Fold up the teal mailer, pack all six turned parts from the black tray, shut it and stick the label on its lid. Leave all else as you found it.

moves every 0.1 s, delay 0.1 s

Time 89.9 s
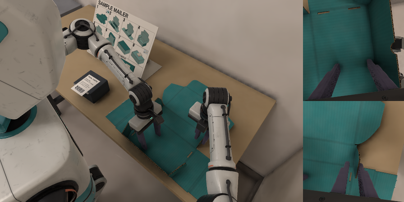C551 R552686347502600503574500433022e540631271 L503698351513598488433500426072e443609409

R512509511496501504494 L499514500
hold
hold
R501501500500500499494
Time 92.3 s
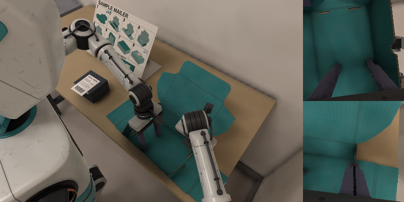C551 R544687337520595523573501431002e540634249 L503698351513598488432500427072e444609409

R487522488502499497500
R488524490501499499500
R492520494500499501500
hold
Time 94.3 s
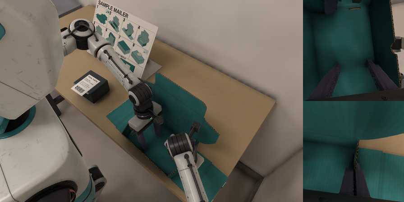C551 R539697332524594525572501431002e537638241 L503698351513598488432500426072e443610410

L495443508500501499500e484468510
L488444511500501499540e478471513
L475459520498501499536e464480522
L461476528497501498500e448490530
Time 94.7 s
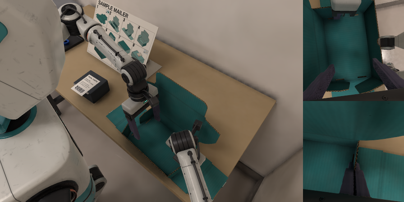C551 R539698332521595523572501431002e537638243 L498675355514598487431501427112e437598414

L453489532497501497500e437499531
L451496533496500497500e431506526
R500512498499501504500 L451499534496500498500e425511521
R500512498500501505500 L451501534496501498500e421514513
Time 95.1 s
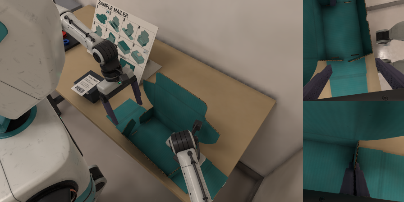C551 R539698332520595523572502431002e537638242 L475670371520596481431500428116e402598428

R500512499500500505500 L453510534493501497500e417520503
R500511499500500505500 L457520533490502497500
R500511499501501506500 L464532530487503498500
R500511499501501506500 L473540524486503498500
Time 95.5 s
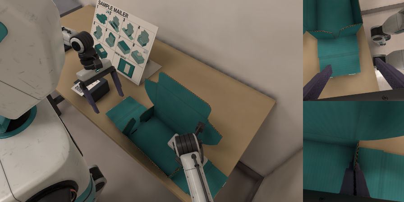C551 R539698332516595527572508431002e537638239 L456678385525591467429494430116e368608426

L485544514489503498500
L496542504494502498500
L507528495498500498500
L513511489502498497500
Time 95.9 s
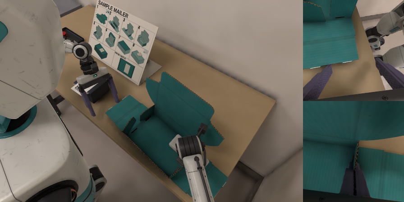C551 R539698332515595528572509431002e537638238 L453694388527586456427488433116e364614425

R499511499499500503500 L513495490505497496500
L512484490505497494500
L513483489504498494500
L516487486503500495500
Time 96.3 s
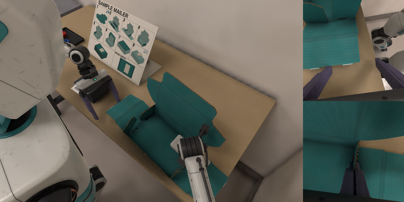C551 R539697332512595529571512431002e536637238 L456691385535587465432497427116e362613424

R498512499 L521497480e524498508
L525507476e535499511
L526513476
R498512498497499501500 L524512478
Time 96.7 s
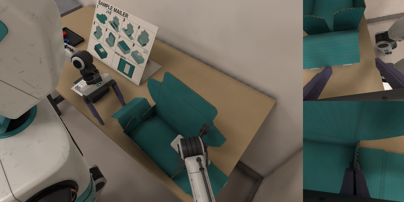C551 R540698332514595529571511431002e536637238 L463692378536587466432499427116e370613427

R498512498496499500500 L518498483501501501500
R498512498495499499500 L513484488503501502500
R498512498494499498500 L514479488507499501500
R498512498494499498500 L516481485511498501500
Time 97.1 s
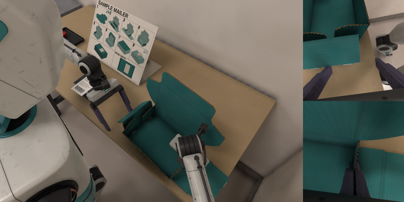C551 R540698332516595527571508430002e537637239 L470690371534589469432500427116e384613430

R498512498495499499500 L519486482515498504500
R498512498494499497500 L523488479518497505500e578478489
L521484481519490503500e580473478
L517478486518485500500
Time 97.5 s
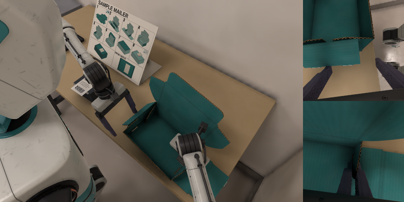C551 R540697331516596525571506430011e537638240 L478685363527596498440514421116e417603425

R496513500 L512481491512490498500
hold
hold
hold
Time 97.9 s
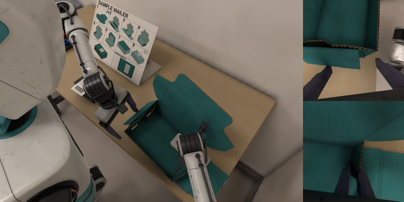C551 R540697331515596525571507430015e537637240 L479681361525596510449522417116e428599419

hold
hold
L498496502492510494500
L491495506483517491500
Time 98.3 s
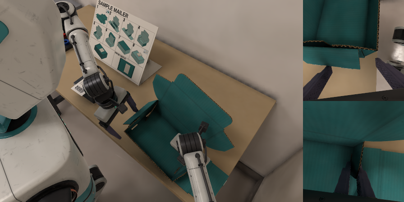C551 R540697332515596525571507430015e537637240 L479681361526596508448521417116e428599420

L489494508480515490500
L493493506481510491500
L494493506482507491500
L493494508483506491500
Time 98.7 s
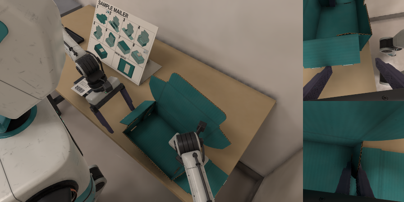C551 R540697332517595525572506430011e537638241 L473679365537588472436502423116e390608430

L492495510485506491500
L492495511487505491500
L492494511490504491500
L493494509493503492500
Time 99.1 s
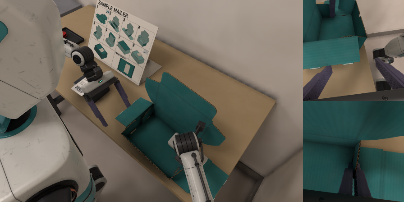C551 R539698333517595525572505431002e537638241 L468678370544576453431495427116e369613427

L497494504495502495500
L500492500
L503491498499501499500
L504491497
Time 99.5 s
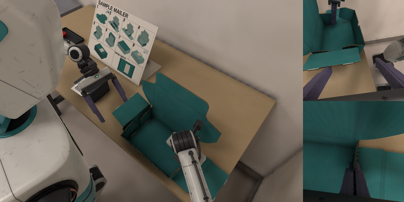C551 R539698333520595523572502431002e537638243 L468674371547571448430495429116e365613426

L503495498
L502499499
hold
hold
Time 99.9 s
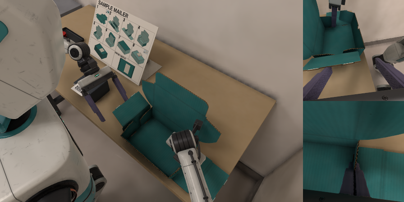C551 R539698333520595523572502431002e537638243 L468673370547571448430495429116e365613426

hold
hold
hold
L502500500
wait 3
R500506497494501504500
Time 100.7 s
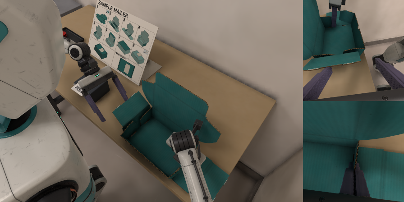C551 R539698333520595523572502431002e537638243 L469673370547571448430495429116e366613426

R500501499492500506500 L502500498501500501500
R500501499 L505498493504500505500
Re500501503 L507495487507499509500e534487509
R500503499 L509497487511499511500e547481509
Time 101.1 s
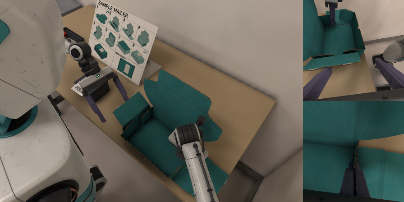C551 R539697333515597517572501431002e538638247 L469672369545574450430494429116e369612427

L509501490515499513500
L508504493518497512500
L508506494521495509500
R500503499499500501500 L509508492523491507500
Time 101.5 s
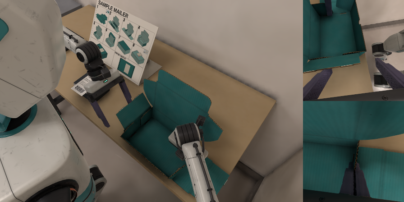C551 R539697333515597517572500431002e538638247 L473672364531590469433498426116e392603430

R500504499 L510509490525488506500e582469473
R500507499501500500500 L511510489527486504500e589470456
R500510499502500499500e499501494 L511509489525487502500e581478446
R499512499502501499500 L506507491515492502500
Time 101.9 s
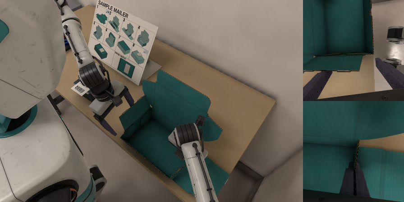C551 R539697333517597517572500431002e538638247 L477675361525596510446523419116e427590418

R499513499501501499500
R499512499500500501500
hold
hold
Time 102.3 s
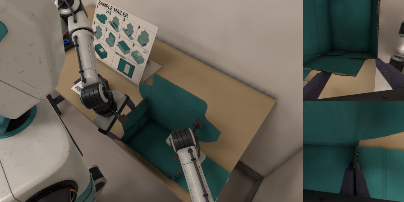C551 R539698333520596521572500431002e538638244 L479677358522594525451533419116e440588408

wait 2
L501502500
hold
L501502501
hold
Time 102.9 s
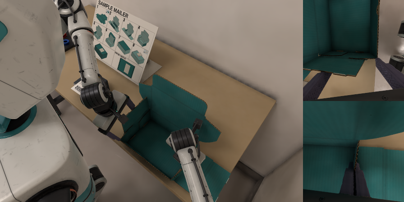C551 R539698333520596521572500431002e538638244 L479677358522594524451532419116e439588408

hold
L512503502503498500500
L523504503506496499500
L528506500505500497500
L526509496505506496500
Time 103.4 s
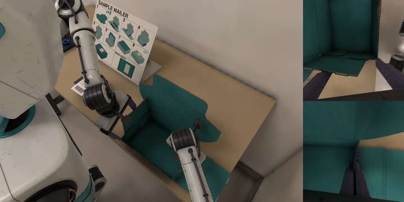C551 R539698333520596521572500431002e538638244 L481676359520594528451534420116e442588406

L526513493505507495500
L528516491505506495500
L529519492504502494500
L530520495503497492500
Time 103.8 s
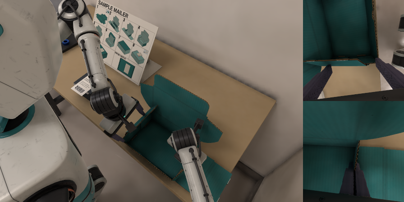C551 R540698332520596520571500430002e538638244 L486677355518595527437532429117e446589402

R503503500500500500500 L501500500500500500500
hold
hold
R501503500500500500500
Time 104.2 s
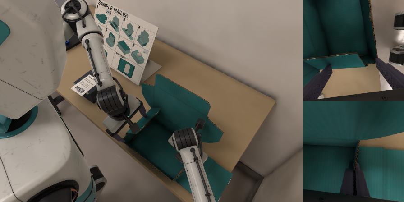C551 R541698332520596520571500430002e538638244 L486677355515596525435529429116e446589403

hold
hold
hold
R500506500 L501499499495498497512
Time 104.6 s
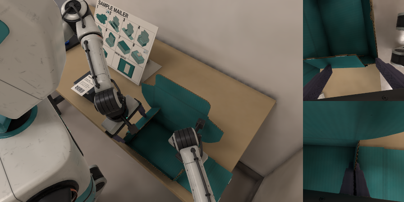C551 R541698332520596520571500430002e538638244 L486677355517595527437531429116e446588402

R500509500 L501497497490496496500
R500512500 L498499495493497497500
R500514500 L496502494500499497500
R500515500 L497506494506499494500
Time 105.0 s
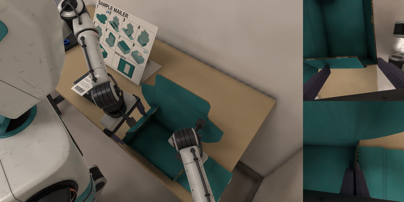C551 R541698332520596520571500430002e538638244 L485676354520596519441527424128e442589406

L500508499510499492494
L504506504508500494500
L508502507505500497488
L509501509
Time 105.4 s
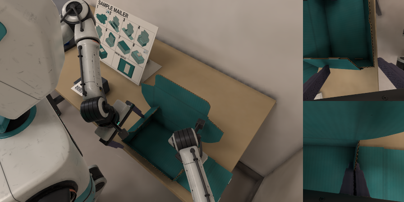C551 R541698332520596521571500430002e538638244 L484678353529591530445542427128e448589400

L509501509
L510501509
L511501508499500501500
L508501505
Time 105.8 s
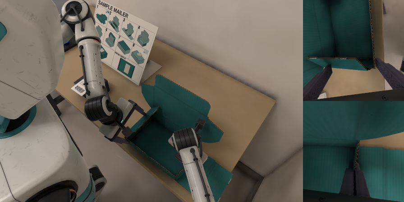C551 R541698332520596521571500430002e538638244 L488678356530590532446543428116e447589401

hold
hold
L507503495501500501500
R501515500 L512506490502500503500e514500484
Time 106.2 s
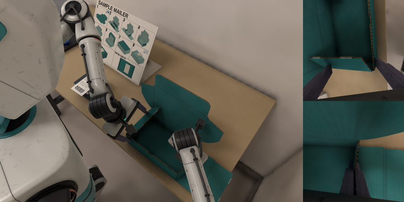C551 R541698332520596521571500430002e538638244 L489678357529590531445542428116e446589402

L513508490501500503500
R501515499 L513509492499500502500
L511510494497500501500
L509511495497501501500
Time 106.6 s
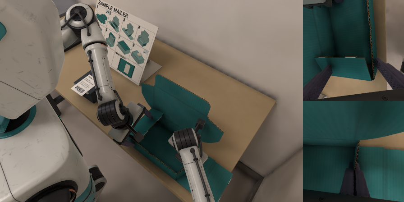C551 R541698332520596521571500430002e538638244 L494681353526591532444542428116e452590396

L508511497496501503500
L507512498495500504500
L505513500493500505500
L503513501492500507500
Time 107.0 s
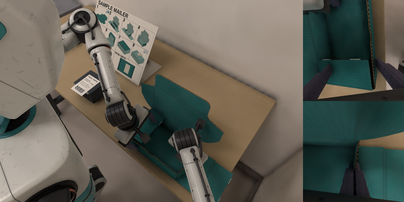C551 R541698332520596521571500430002e538638244 L497686351522594526442534426116e452595398

L502512502492500509500
L501512503493500511500
R502515499 L500513504494500512500
R503515498 L498513505495499512500
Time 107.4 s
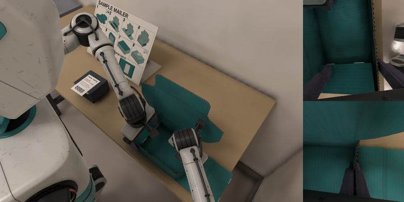C551 R541698332520596521571500430002e538638244 L497690352508599515438517423116e451601400

R504515497 L496511506496499511500
R505515496 L493509507498499511500
L490506511499499507500
L487505514
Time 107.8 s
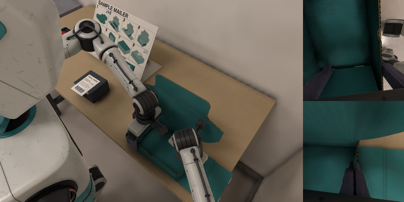C551 R541698332520596521571501430002e538638244 L495694353492599509437502422117e451605401

L485504516e489494512
L485503515e490495511
L486502513
L487503512
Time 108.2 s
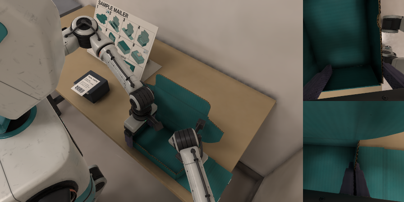C551 R541698332520596521571501430002e538638244 L491694357493599508436502423116e448604405

L489507511
L491509511
hold
hold
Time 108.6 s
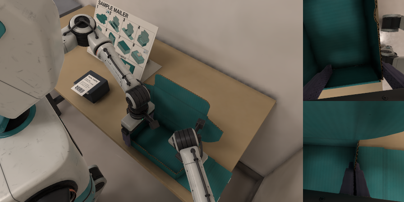C551 R541698333520596522572501430002e538637244 L490694358496600508434503425116e446604406

L492509510502494505500
hold
hold
L491511510
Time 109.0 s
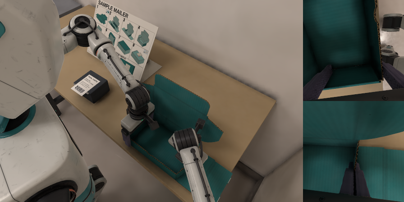C551 R541698333520596522572501430002e538637244 L490695358496600509434504425115e447604406

L491513510
L491512510
R506515494 L493504508501494504500
R504515496 L502484502499494502500
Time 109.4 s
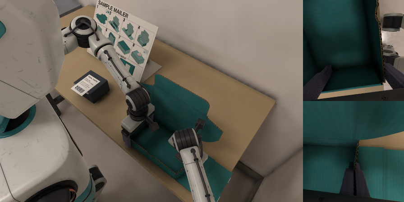C551 R541698333520596522572501430002e538638244 L490696358495600508434503425117e447605406

R501515499 L510462496498494500492
L509447501498495499500e492473503
L501449511500497500500e487471506
R501515497 L497476517e488484507
